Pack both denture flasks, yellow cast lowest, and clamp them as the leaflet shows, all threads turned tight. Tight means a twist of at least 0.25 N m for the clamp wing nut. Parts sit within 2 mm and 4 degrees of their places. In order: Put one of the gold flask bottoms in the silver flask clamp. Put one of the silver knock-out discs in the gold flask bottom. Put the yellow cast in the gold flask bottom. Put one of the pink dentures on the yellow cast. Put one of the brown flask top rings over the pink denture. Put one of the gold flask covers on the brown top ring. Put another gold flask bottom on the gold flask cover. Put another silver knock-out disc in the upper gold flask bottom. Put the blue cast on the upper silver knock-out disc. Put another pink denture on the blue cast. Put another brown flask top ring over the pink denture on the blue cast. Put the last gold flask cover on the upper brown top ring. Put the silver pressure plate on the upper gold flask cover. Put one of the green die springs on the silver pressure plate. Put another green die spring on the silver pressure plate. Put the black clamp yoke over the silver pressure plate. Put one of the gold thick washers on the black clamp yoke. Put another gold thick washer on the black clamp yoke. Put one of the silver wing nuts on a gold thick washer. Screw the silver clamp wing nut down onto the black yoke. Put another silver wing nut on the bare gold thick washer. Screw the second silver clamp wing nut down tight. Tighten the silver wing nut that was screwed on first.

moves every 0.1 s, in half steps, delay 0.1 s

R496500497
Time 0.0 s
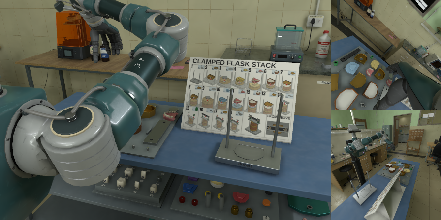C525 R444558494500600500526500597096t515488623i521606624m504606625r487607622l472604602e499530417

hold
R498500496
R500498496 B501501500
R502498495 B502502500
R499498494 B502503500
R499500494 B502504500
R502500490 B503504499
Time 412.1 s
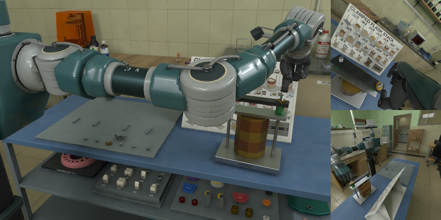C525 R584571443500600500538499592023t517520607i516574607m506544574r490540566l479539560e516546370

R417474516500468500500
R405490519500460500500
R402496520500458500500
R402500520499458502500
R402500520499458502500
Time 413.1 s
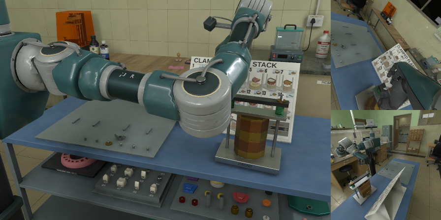C525 R539566453500600500474500597023t517520607i516574607m506544574r490540566l479539560e513549365

R402514520499458502500
R402524520501460503500
R402536520501460503500
R402548520499460502500e505502509
R402556520500458500500e508504517
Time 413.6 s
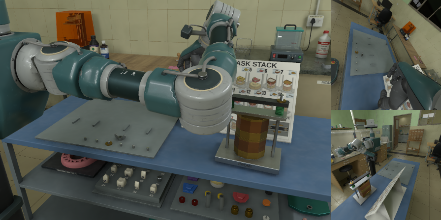C525 R515572459500600500442500582023t517520607i516574607m506544574r490540566l479539560e514548366

R403560523502460501500
R402562520502460501500
R402562520499460502500
R402560520500460500500
R404560521500460500500
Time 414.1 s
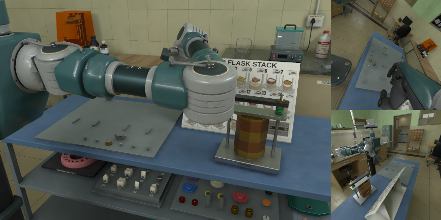C525 R491588464500600500417500556023t517520607i516574607m506544574r490540566l479539560e517547372

R402562520502460501500
R402562520502458501500
R402560520502460501500
R402560520500460500500
R402560520500460500500e510502615
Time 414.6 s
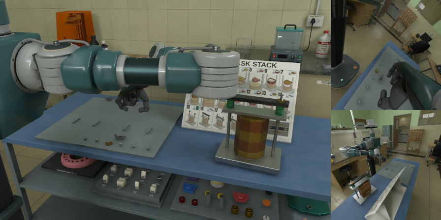C525 R467603470500600500403500524023t517520607i516574607m506544574r490540566l479539560e523544391

R403562518500460500500e502504623
R407564518502462501500e492508620
R424574515502468501500
R447580510502478501500
R472578502502488501500
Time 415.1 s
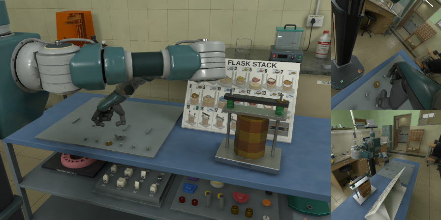C525 R446621475500600500400500492023t517520607i516574607m506544574r490540566l479539560e522546422

R490566498
R497540496
hold
R496500500502500501500
hold
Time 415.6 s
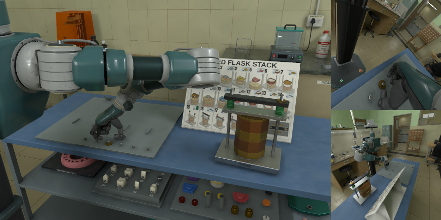C525 R444632475500600501401500489023t517520607i516574607m506544574r490540566l479539560e521553429

hold
R500512500
R501524498
R499530497
R499526497500502500500
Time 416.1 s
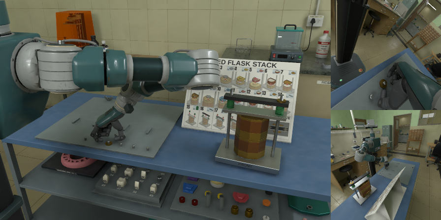C525 R444635475499600501401499489023t517520607i516574607m506544574r490540566l479539560e520554429

R498516499
R498506499500500500500
Rt500499500
Ri500501501
hold
hold
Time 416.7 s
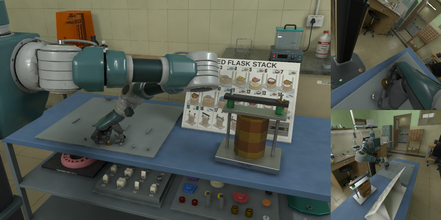C525 R444637475499600501401499489024t517520606i517573607m506544574r490540566l479539560e520555429

hold
R499502497i499501502
Rt499499501
Ri499502502
Rt499500500
hold
Rt500502500i500498501
Rt501504500i501496501
Ri500495500
Rt501504500i501495500
Ri500495500
Rt500503500
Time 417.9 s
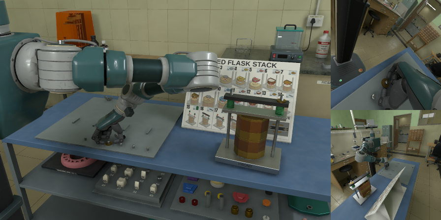C525 R444637475499600501401499489018t517523606i517569607m506544574r490540566l479539560e520555429

Ri500496501
Rt501503500i501496501
Rt501503501i500496501
Rt501504500i500500501
Rt500504500
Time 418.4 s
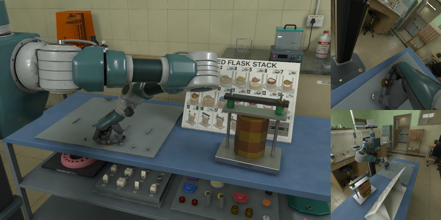C525 R444637475499600501401499489012t517527606i518564607m506544574r490540566l479539560e520555429

Rt500499500i500499500
Rt500501499i500497499m500500499r500500499l500500499
Rt500501499i500495499m500500497r500500497l500500497
Rt501503499
Rt500503499m500500497r500500497
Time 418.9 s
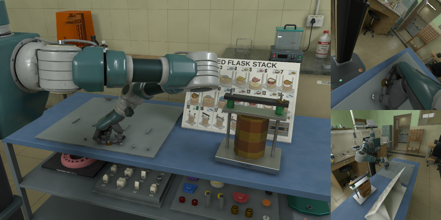C525 R444637475499600501401499489010t517528606i518564607m506544573r490540565l479539559e520555429

Ri501495499m500500497r500500497l501500498
Rm500500497l501501498
Rm500500497r500500497l501501498
Rm500500497l500500498
Rt500506497i501492497m500500497r499501498l500500498
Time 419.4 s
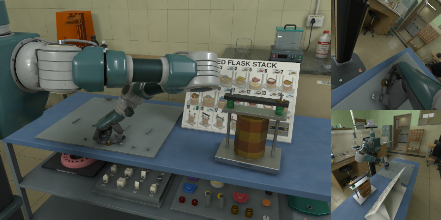C525 R444637475499600501401499489010t517529606i518564608m506544568r491540561l479540555e520555429

Rl500501498
Rt501508497i502490496l500501499
Rr500502499
Rt501509496i502489495
hold
R499502497t500510496i501488495m500501499r500501499l500500499
Rt501511495
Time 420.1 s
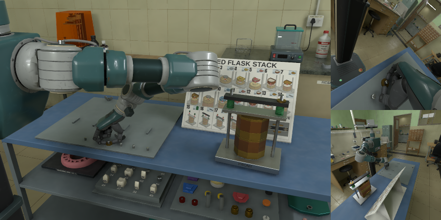C525 R444637475499600501401499489010t518529606i518564608m506544565r490542558l479541553e520555429

Rt501512495i503487494m500501498r500501499
R498500499
hold
Rm500500499r499500499l500501499
R499498497e503490499
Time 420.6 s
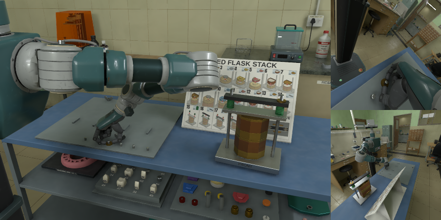C525 R444637475499600501401499489010t518529607i520563608m506545563r490543557l478541552e520555429

R499496497e500494500
R499494497e502496496
R499490497e503496493
hold
R497494496
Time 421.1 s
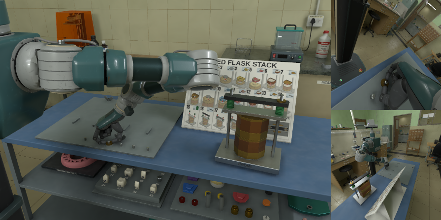C525 R444636475499600501401499489010t517530607i520564608m506545563r489543556l478542551e520554429

hold
hold
hold
R498486499
R498474499
R498456499
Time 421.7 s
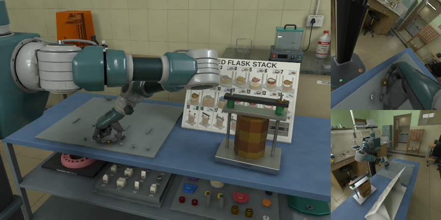C525 R444635475499600501401499489010t517530607i520564608m506545563r489543556l478542551e520554429

R501444498500502500500
R510422498498508499500
R526408497498516499500e515460445
R544414492498526499500t503512494i500487493
R561434489500536500500
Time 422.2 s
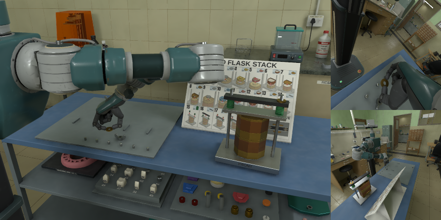C525 R447619475499600500400499494010t517530607i520563608m506545563r489543556l478542551e523547422

R570448487500540500500
R572454488500542500500
R570454489498540499500
R570454489498540499500
R570454489498540499500
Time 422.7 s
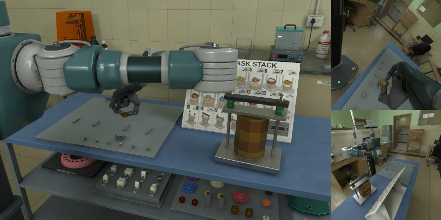C525 R464605472499600501404499527010t519529607i518563608m506545563r489543556l478542551e524544397

R570454489501542498500
R570452489501542498500
R570452489500540500500
R570452489498540499500
R570454489498540499500
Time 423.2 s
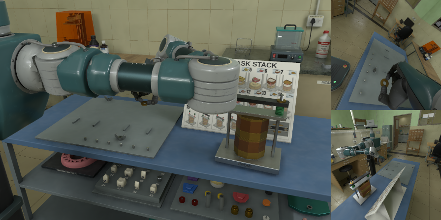C525 R482593469499600501420499559010t519529607i518563608m506545563r489543556l478542551e519546378

R570452489499542497500
R572454488500542500500
R570452489500540500500t500512494
R570452489500540500500e487512476
R570452489499540497500e491512482
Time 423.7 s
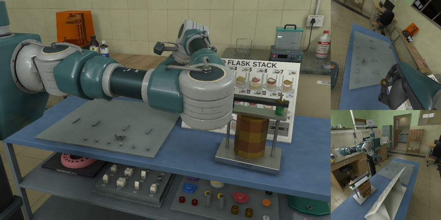C525 R500581466499600500446499584010t519529607i518563608m506545563r489543556l478542551e515548368

R570454489499542497500
R570458489498542499500
R570460489500540500500
R570468489501540498500
R570474489499540497500
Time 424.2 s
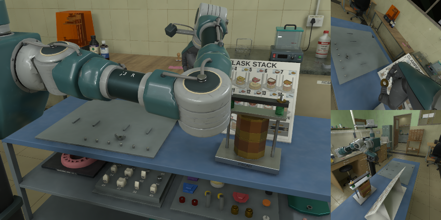C525 R519570463499600500478499598010t519529607i518563608m506545563r489543556l478542551e513549365

R570482489499542497500
R571488489498540499500
R570494489500540500500e500502500
R569500490500540500500e501504503
R569508490502542501500t499512494
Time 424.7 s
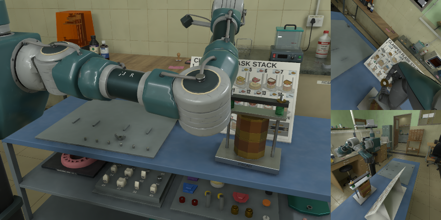C525 R537566460499600500514500599010t519529607i518563608m506545563r489543556l478542551e513548364

R565520489503538504500
R545542490504526511500
R523552493507514514500
R508538497504506511500
R501514498503502504500
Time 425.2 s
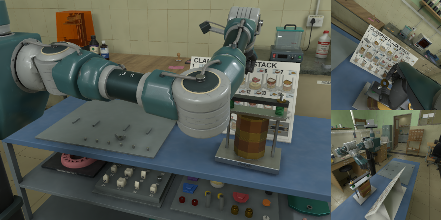C525 R551574459492600504539500592010t518529607i518563608m506545563r489543556l478542551e513549363

R496500500
hold
hold
R496506498499500502500
R495512497500500504500
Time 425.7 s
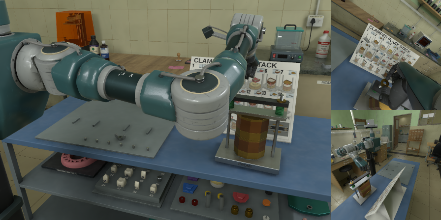C525 R551576458491599505540499592010t518529607i518563608m506545563r489543556l478542551e512549362

R495516497
R496514498
R496508498
hold
hold
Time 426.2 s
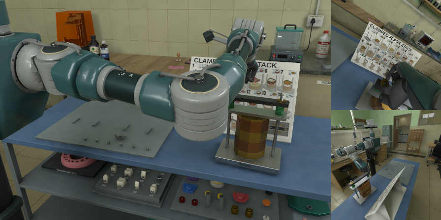C525 R551579458489599505540500592010t518529607i518563608m506545563r489543556l478542551e512549362

hold
R498510499
R498520499
R498522499
R497514501
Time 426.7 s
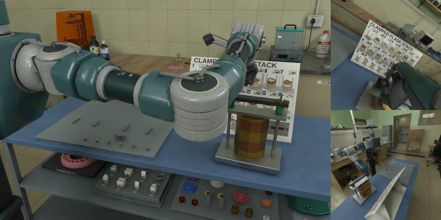C525 R551582458489599505540500592010t518529607i518563608m506545563r489543556l478542551e511549361

R497506501
hold
hold
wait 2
R498500499
Rt499512493
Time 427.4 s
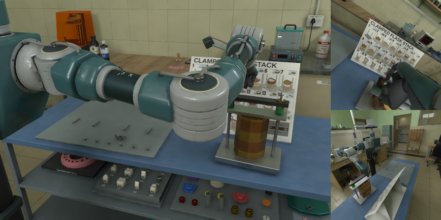C525 R551583458489599505540500592010t518529607i518563608m506545563r489543556l478542551e511549361

hold
hold
Rt499506497i501493497
Rt501500500i500499500
Rt500499500i500501500
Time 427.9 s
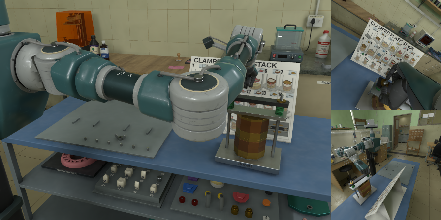C525 R551583458489599505540500592010t518529607i518563608m506545563r489543556l478542551e511549361

Rt500498500i500502500
R497500501t500497501i500503500
Rt499496500i499505500m500500502r500499501l500499501
Rt499492501i499509500m500499506r500500503l500500503
Rm500498507r500500504l500499504
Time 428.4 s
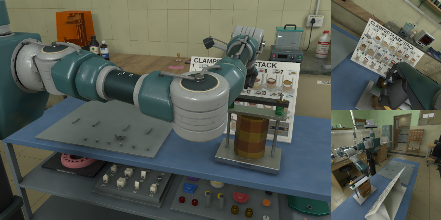C525 R551583458489599505540500592016t518525607i517567608m506545564r489542557l478541552e511549361

Rt499496499m500499507r500499503l501498506
Ri500501499m500500506r501497504
Rr501498504l501500502
Rr500499505l501500502
R498490499498500499500m500500501
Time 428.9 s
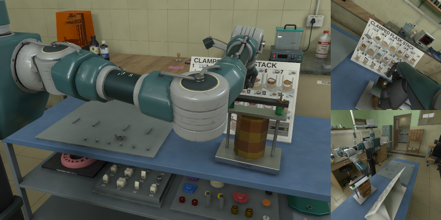C525 R551583458489599505540500592024t517520607i517573607m506544573r490540563l478540558e511549361

R496476498499500497500e505506509
R496462500495500491500r500500501
R493454501493500481500
R493460501492500479500
R496478500
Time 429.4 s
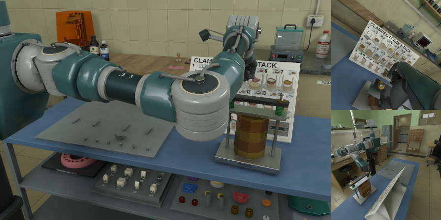C525 R551576458497600501540500592023t517520606i517573607m506543574r490540566l479539559e512549362

hold
hold
hold
R496498500i500500501
Rt500499504i499503506
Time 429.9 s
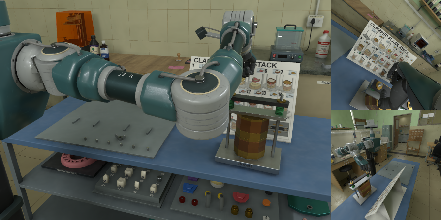C525 R551575458500600500540500592023t517520606i517573607m506543574r490540566l479539559e512549363

Rt502491513i498513515
Rt500479517i498525516
Rt499472512i500527509
Rt499477505
Rt499488500i501508499
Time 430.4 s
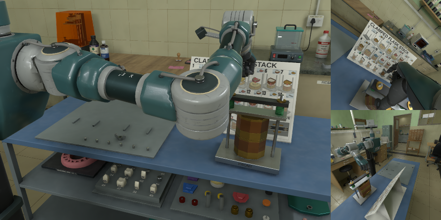C525 R551575458500600500540500592061t517497624i515601624m506543574r490540566l479539559e512549363

Rt498495499
hold
hold
R489470508t500509501i500495502
R477446520t500515501i500489502
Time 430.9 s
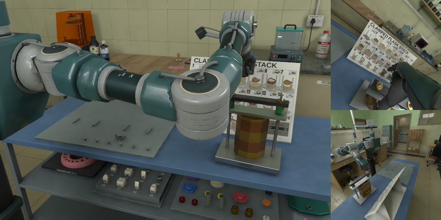C525 R551574458500600500540500592072t515488623i515606624m506543574r490540566l479539559e512549363

R450450545500498500500t500515501i500489502
R426476567t500512500i500489500
R415496582498498499500t500513500i500489500
R412506582t500514500i500490500
R413518581500498500500t500514500i500489500
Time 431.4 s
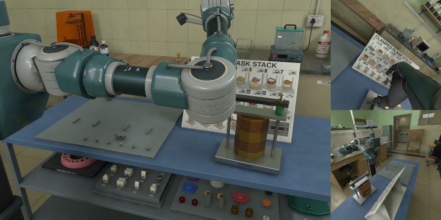C525 R536567472500600500539500592041t515510624i515588626m506543574r490540566l479539559e517546372

R414526579t500511500i500489500
R417532578500498500500i500489500
R417536578t500501500i500494500
R417538578501498498500t500501500i500494500e513488575
R416538575t500502499i500495499e510488582
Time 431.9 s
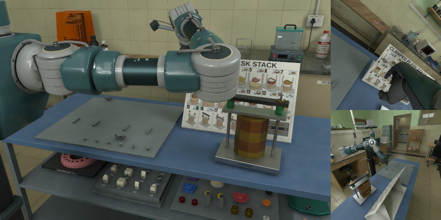C525 R516575493500600499538501593022t515522624i515574626m506543574r490540566l479539559e522543389

R416536575503498499500t501510498i501489498m500500498r500500498l500500499e506486585
R416538575t500501500i500497500m500500501r500501500l500499500
R418536576500498500500t501507499i501492499m500500499r500500499l500500499
R418538576500498500500t499495501i499504501m500500501r500500501l500500501
R417538578
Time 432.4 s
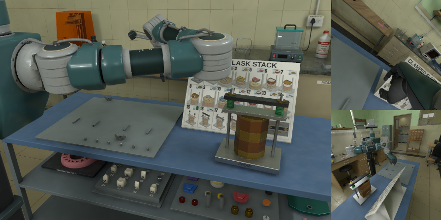C525 R495584512500600499536500593011t516528623i516565625m506543573r490540565l478539559e524540413

R416538575503498499500m500500501
R416538575e469506603
R416538575500498500500
R418536576500498500500
R418538576
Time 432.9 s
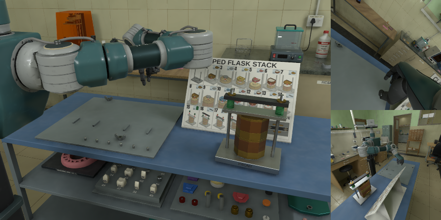C525 R475594532500600499535501594018t515523624i515570625m506543574r490540566l478539560e517542439

R418538576503498499500e444518591
R416538575e437518587
R416536575503498499500e429518586
R416536575
R418538576500498500500
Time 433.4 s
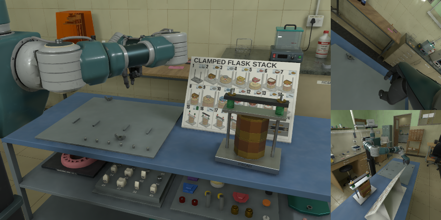C525 R455604552500600500533500594019t515523624i515570625m506543574r490540566l478539560e502546463

R418538576500498500500
R418536576
R416536575503498499500e400522557
R418538574503496499500e390522554
R422538572
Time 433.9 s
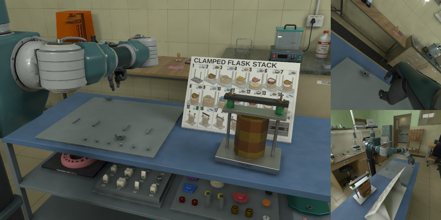C525 R434614571500600499532501595019t515523624i515570625m506543574r490540566l478539560e479553480

R442544552504498502500
R466548530
R490532511
R499512502
hold
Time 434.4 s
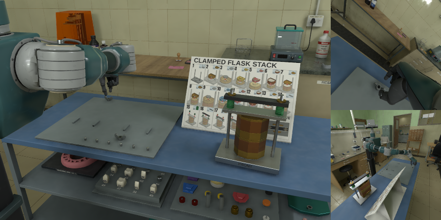C525 R424624582500600500530500595019t515523624i515570625m506543574r490540566l478539560e460560487

hold
hold
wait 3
R498498495
hold
R499498497
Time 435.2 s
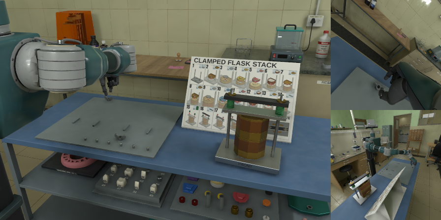C525 R424623581500600501530500595019t515523624i515570625m506543574r490540566l478539560e460560487

hold
hold
R497518496
R495534496502498501500
R497546496
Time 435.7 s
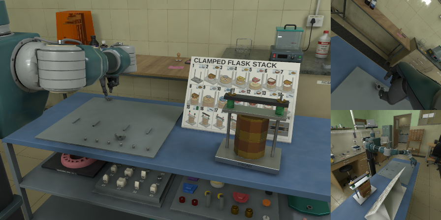C525 R424626581500600501530500595019t515523624i515570625m506543574r490540566l478539560e460560487

R499540497
R497526496
hold
hold
Rt501503500i500497500
Rt501505500i500495500
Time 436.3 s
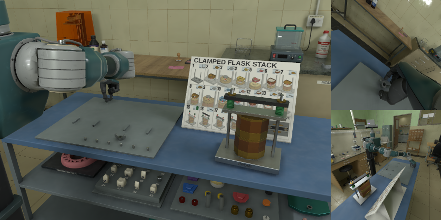C525 R424632581499600501529499596018t514523624i515570625m506543574r490540566l478539560e459565486

Ri500495500
Rt500505500i500499500
Rt500504500
R499500497
Rt500504500
Rt500504500
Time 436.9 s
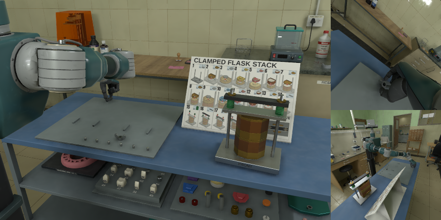C525 R424632581499600501529499596011t515530624i515568626m506543574r490540566l478539560e459565486

Rt500504500
Rt500504500
Rt500504500
Rt500505500
Rt500505500
